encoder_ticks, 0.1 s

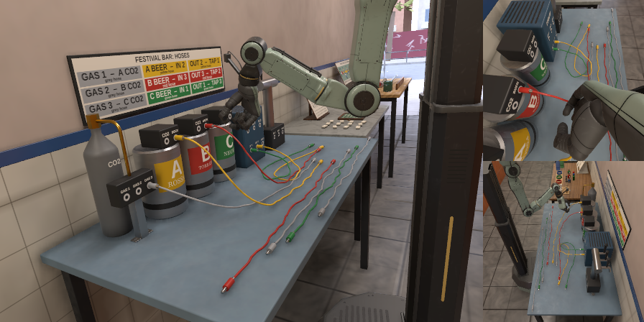R joints -13 0 125 -15 -108 134, 532 46 1080, 62 33 -71, -30 -74 -60, 7, tips 22 37 129, 24 76 131, 8 52 88, -13 48 79. Torso joints 838. Base. Camera 130 1064 1309, 32 -90 -31, -95 -31 -9
1906,2049,3467,1874,818,3571,7,22,37,129,24,76,131,8,52,88,-13,48,79,838,0,0,2048

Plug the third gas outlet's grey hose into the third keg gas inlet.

1919,1983,3505,1818,824,3625,7,22,37,129,24,75,131,8,52,90,-14,48,79,838,0,0,2048
